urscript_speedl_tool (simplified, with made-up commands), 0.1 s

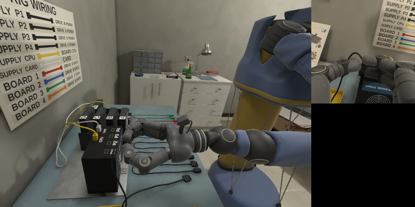R -64 238 275, -99 2 -12, -12 -13 98, 4, tips 0 -16 158, 15 7 159, -15 14 161. Base. Camera 1231, 3 41 91, 100 -7 0

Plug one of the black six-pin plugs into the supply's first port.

speedl(in_tool([-0.027, 0.056, 0.119, -0.05, 0.03, -0.01]), a=5)
rq_move(255)
set_thumb([0.000, 0.000, 0.000])
set_index([0.000, 0.000, 0.000])
set_middle([0.000, 0.000, 0.000])
set_base([0.000, 0.000, 0.00])
